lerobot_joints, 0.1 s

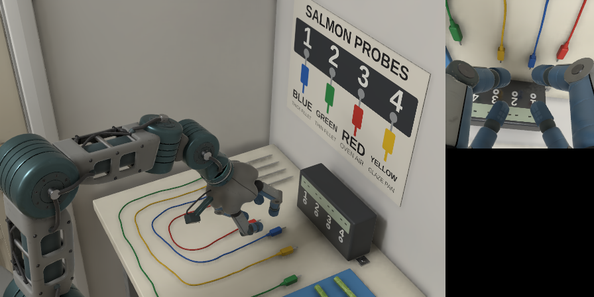R joints 48 -58 -1 113 8 36 -46, 616 -87 993, 53 -2 -85, 56 76 33, 41, tips 0 -27 158, 32 0 158, 0 32 158, -32 0 158. Torso joints 514. Camera 69 -826 1826, 43 68 -59, 85 -53 0
{"j1.pos": 47.8, "j2.pos": -57.6, "j3.pos": -1.1, "j4.pos": 113.2, "j5.pos": 8.1, "j6.pos": 36.1, "j7.pos": -45.8, "grip.pos": 25, "thumb_x.pos": 0.0, "thumb_y.pos": -27.4, "thumb_z.pos": 157.9, "index_x.pos": 31.8, "index_y.pos": 0.0, "index_z.pos": 158.1, "middle_x.pos": 0.0, "middle_y.pos": 32.2, "middle_z.pos": 158.1, "ring_x.pos": -32.1, "ring_y.pos": 0.0, "ring_z.pos": 158.1, "t1.pos": 514.4}

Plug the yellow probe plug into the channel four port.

{"j1.pos": 48.8, "j2.pos": -57.7, "j3.pos": 1.8, "j4.pos": 118.6, "j5.pos": 9.4, "j6.pos": 21.3, "j7.pos": -40.4, "grip.pos": 21, "thumb_x.pos": 0.0, "thumb_y.pos": -25.1, "thumb_z.pos": 156.9, "index_x.pos": 25.8, "index_y.pos": 0.0, "index_z.pos": 157.1, "middle_x.pos": 0.0, "middle_y.pos": 25.2, "middle_z.pos": 157.1, "ring_x.pos": -25.1, "ring_y.pos": 0.0, "ring_z.pos": 157.1, "t1.pos": 514.4}
